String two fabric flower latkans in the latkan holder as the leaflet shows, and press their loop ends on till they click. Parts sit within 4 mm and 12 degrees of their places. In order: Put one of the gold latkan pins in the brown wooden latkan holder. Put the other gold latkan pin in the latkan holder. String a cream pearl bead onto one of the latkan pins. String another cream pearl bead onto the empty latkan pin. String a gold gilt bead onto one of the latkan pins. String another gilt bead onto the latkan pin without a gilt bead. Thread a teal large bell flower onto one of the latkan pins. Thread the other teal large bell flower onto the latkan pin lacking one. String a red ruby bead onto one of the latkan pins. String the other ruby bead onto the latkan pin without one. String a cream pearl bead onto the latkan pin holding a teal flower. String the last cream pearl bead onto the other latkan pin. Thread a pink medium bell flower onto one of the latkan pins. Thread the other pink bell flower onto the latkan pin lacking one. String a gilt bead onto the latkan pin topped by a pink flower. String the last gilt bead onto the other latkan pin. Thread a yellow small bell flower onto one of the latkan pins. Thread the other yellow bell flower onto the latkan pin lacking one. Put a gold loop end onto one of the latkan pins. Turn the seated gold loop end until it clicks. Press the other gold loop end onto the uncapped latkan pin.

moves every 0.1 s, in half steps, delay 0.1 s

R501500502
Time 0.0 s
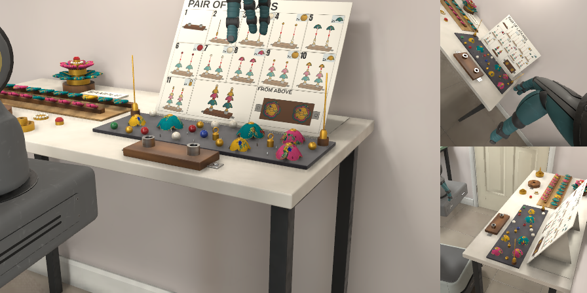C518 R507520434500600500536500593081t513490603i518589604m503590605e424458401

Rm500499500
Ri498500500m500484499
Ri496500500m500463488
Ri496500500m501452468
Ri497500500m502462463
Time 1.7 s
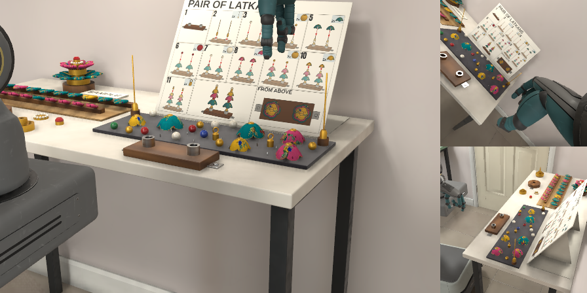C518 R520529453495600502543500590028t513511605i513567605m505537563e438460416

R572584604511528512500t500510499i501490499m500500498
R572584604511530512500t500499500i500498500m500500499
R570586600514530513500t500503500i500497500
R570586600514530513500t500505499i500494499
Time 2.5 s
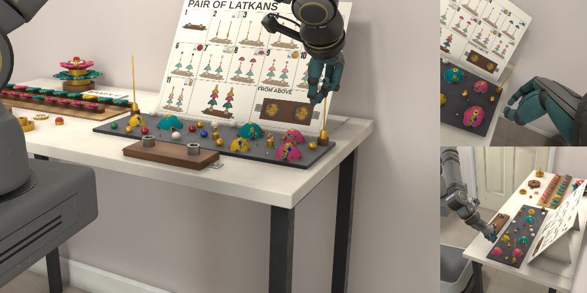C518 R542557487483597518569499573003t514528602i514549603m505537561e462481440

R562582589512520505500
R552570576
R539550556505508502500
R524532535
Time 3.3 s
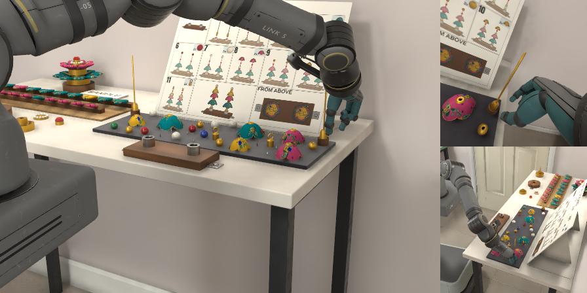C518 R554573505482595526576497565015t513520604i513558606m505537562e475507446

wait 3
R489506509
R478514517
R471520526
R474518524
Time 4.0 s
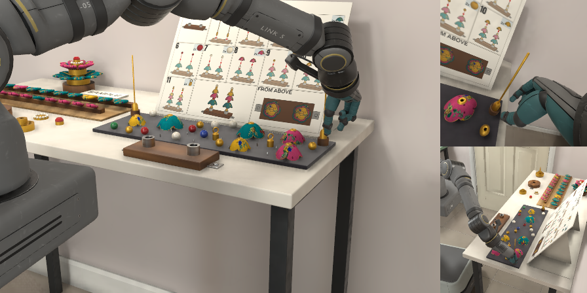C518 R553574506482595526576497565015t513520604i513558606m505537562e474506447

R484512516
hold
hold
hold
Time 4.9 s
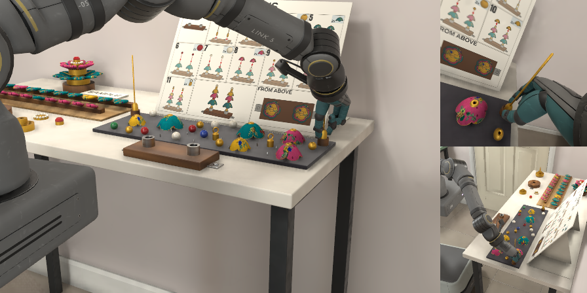C518 R549576509482595526576497564008t513524604i513553606m505537562e472506449

Rt500504500i501494500
Rt500502500i501494500
Rt500502499i500497498
Rt500506498i500494497m500500497
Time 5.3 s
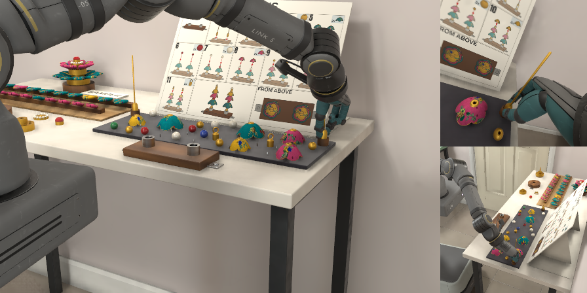C518 R549576509482595526576497564005t513526605i514549606m505537562e472506449

hold
R500494500t501508498i501494498
R500466500m500500497
R495434498
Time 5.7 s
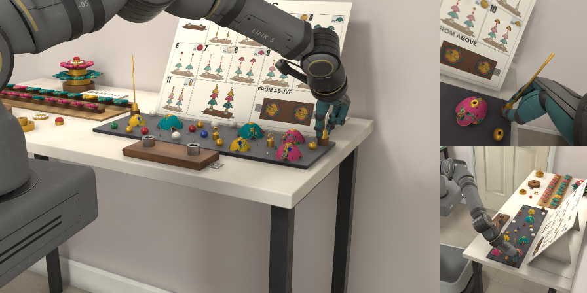C518 R549576509482595526576497564004t513526604i513549605m505537560e472506449

R469412490m500500497e458424503
R434412480500498500500
R400434469500496500500
R376460460500494500500m500500498
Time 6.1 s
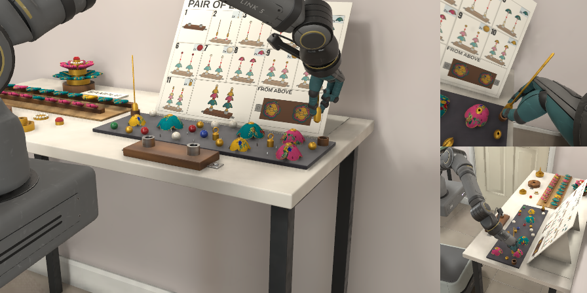C518 R544563507483595526576496565004t513526604i513549605m505537557e467496449

R362488454498494501500
R356504452498492501500
R356518452498492501500
R359526453498492501500
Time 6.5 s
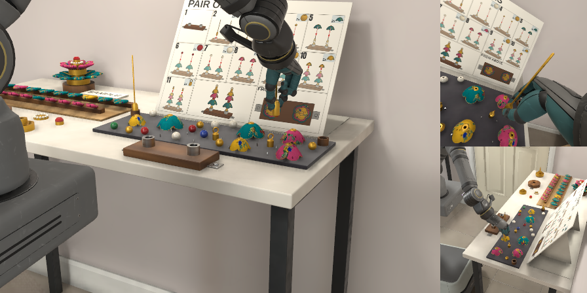C518 R522561500482595526574496567004t513527604i513549605m506537555e454477443

R361532452498492501500
R363534453498492501500
R381530459
R402524465
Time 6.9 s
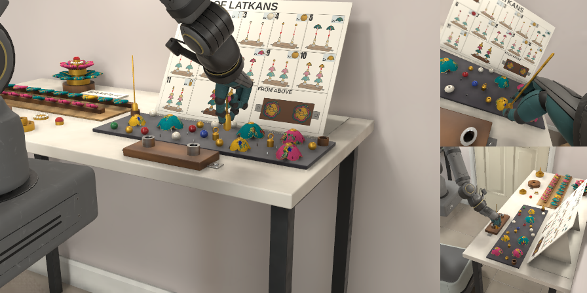C518 R499565492481595525571496570004t513527604i513549605m506537555e446467434

R434514477
R463508487
R484504495
hold
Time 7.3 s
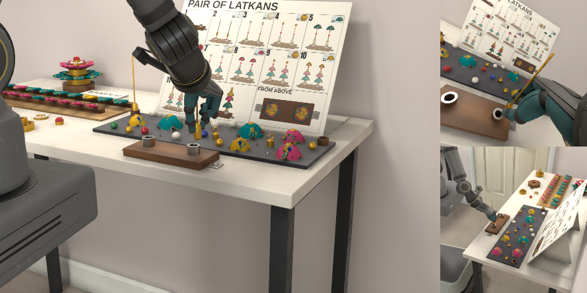C518 R489568488481595524571496570004t513527604i513549605m506537555e441464430

hold
R500500500
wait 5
R497502506502500499500
R492506509
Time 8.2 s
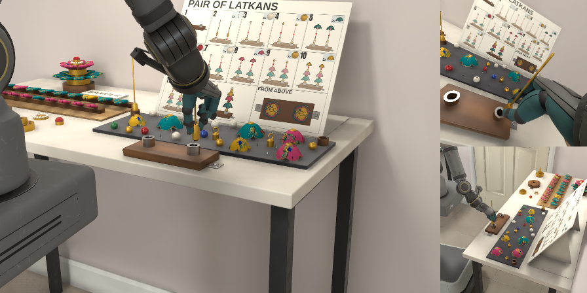C518 R488568488481595524571496571004t513527604i513549605m506537555e440464430

R490514510501500497500
R494520506501500497500
R499522503
R501522502
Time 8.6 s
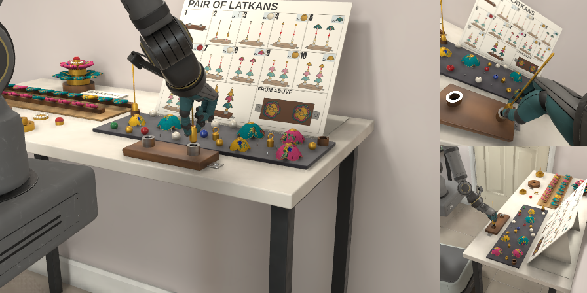C518 R487570490482595525571495571004t513527604i513549605m506537555e440464431

R503520501
R500518500
hold
R500506500
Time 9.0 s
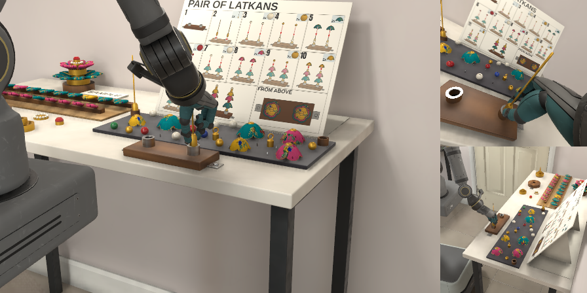C518 R487573490482595525571495571004t513527604i513549605m506537555e442466434

hold
hold
hold
Rt500504499i500497499
R501502502t500501500i500499500
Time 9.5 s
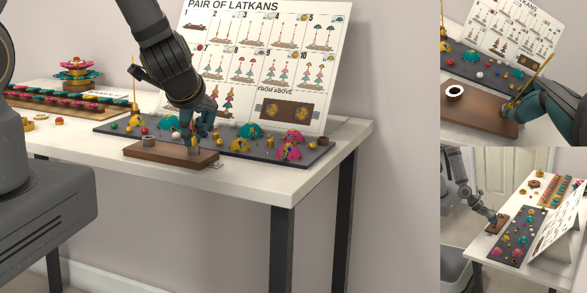C518 R487574490482595525571495571004t513527604i513549605m506537555e442466435

Rt500499500i500501500
Rt500498500i500502500
Rt500497500i500502500
Rt500497500i500503500
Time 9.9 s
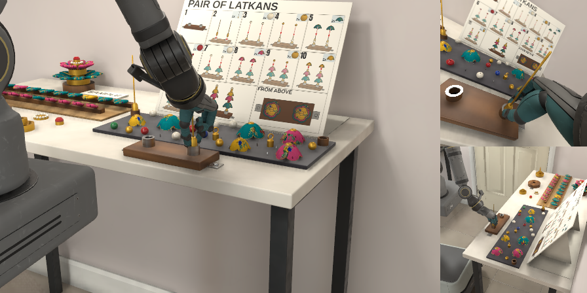C518 R487574490482595525571495571006t513525604i513551605m506537555e442466435

Rt500493500i500507500m500500502
Rt500492500
Rt500495500m500498504
Rt499500500m500498504
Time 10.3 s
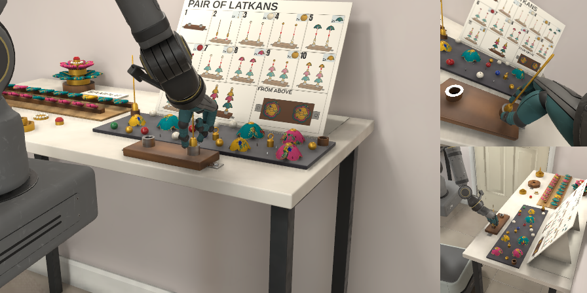C518 R487574490482595525571495571016t513518604i513557605m506537557e442467435

Rt500502500m500500505
Ri499501500
R502498499m500501501
R502476499m500501501
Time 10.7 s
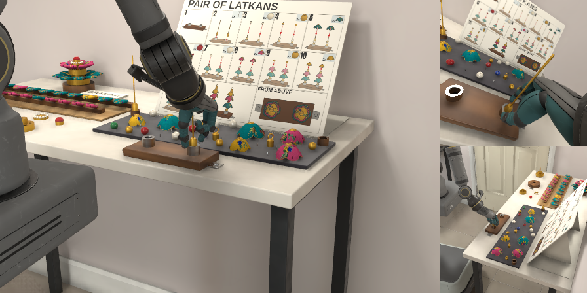C518 R487574490482595525571495571015t513520604i513558605m506536562e442467435

R502444499
R504408495
R506382490500498500500
R501370497
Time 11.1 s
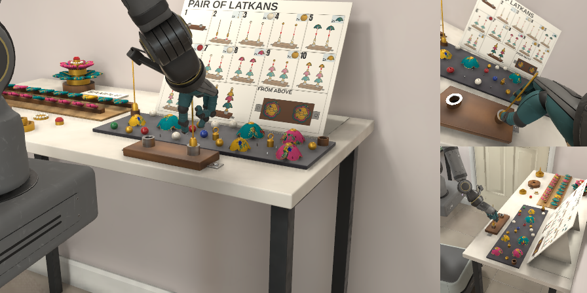C518 R487565489482595525571495571016t513520604i512559605m506537562e440463430

R486370512500496500500
R468386541498496501500
R449410568498494501500
R437446593498494501500
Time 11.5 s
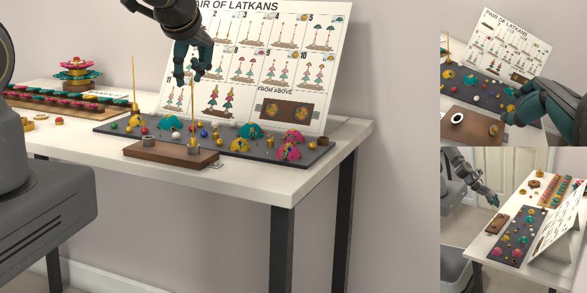C518 R484545492482595525569495572016t513520604i512559605m506537562e431459416

R430480608499492503500
R430512615499492503500
R433534618501492502500
R439552617501492502500
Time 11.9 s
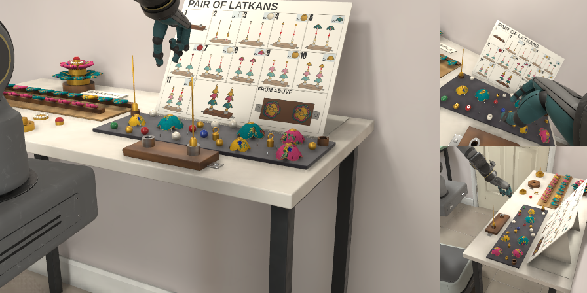C518 R473541509480595523566496575016t513520604i512559605m506537562e430459419

R446562616500492500500
R451570613500492500500
R457574611500492500500
R461578609501492502500
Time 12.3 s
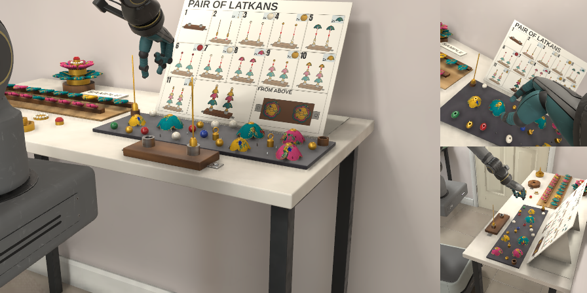C518 R464551528479595522562496578016t513520604i512559605m506537562e433464434

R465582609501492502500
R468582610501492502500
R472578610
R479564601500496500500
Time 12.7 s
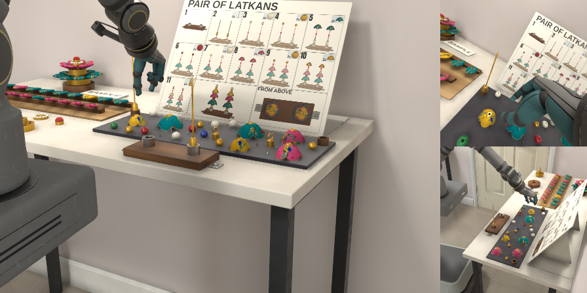C518 R458564546477595520558497581016t513520604i512559605m506537562e434475451

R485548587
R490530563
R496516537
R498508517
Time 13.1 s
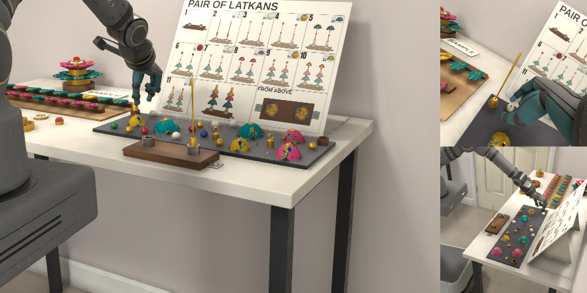C518 R455572560476595519557497582016t513520604i512559605m506537562e431488463

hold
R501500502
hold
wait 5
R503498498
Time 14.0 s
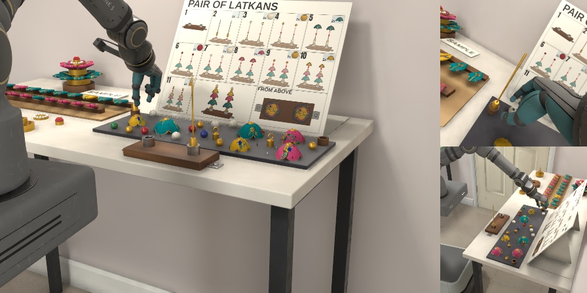C518 R455573561477595520557497582016t513520604i512559605m506537562e430490465

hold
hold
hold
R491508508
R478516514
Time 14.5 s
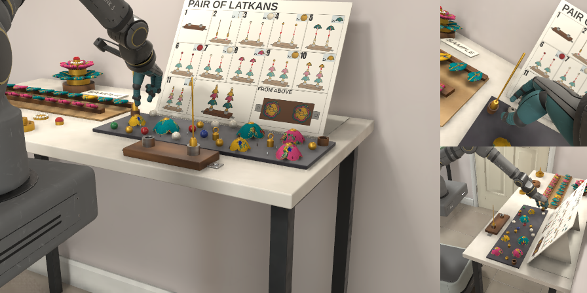C518 R455573561477595520557497582016t513520604i512559605m506537562e430490465

R472520520
R473518517
R482512513
hold
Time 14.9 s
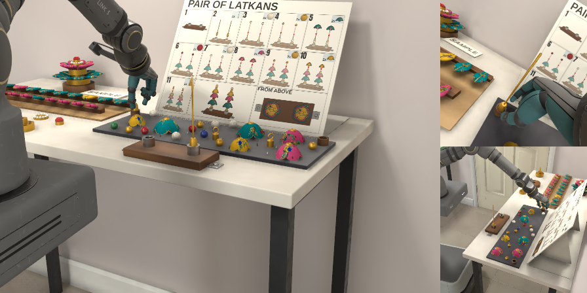C518 R451575564477595520557497582016t513520604i512559605m506537562e428493467

hold
hold
hold
Rt500505500i500495500
hold
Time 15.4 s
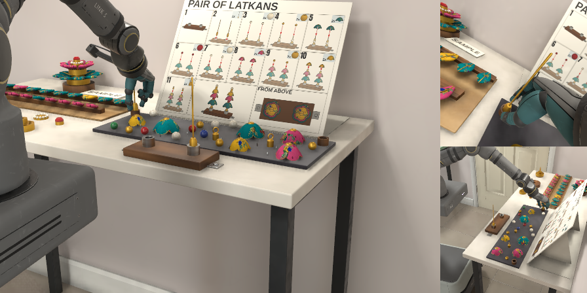C518 R450576565477595520557497582016t513520604i512559605m506537562e427495467

Ri500494500
Rt500504500i501494500
Rt500504500i501495500
Rt500504500i501494500
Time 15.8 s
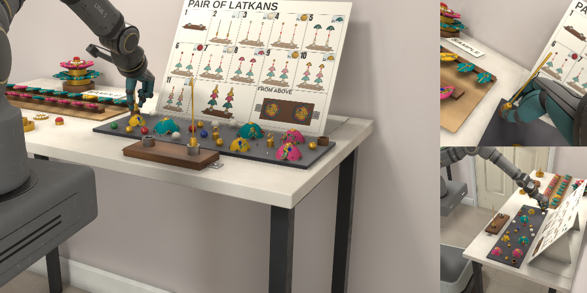C518 R450576564477595520557497582007t513525604i513552606m506537562e427495467

Rt500499500i501494500
Rt500502499i500497499
Rt501507498i501494497m500500498
Rt501509498m500500497
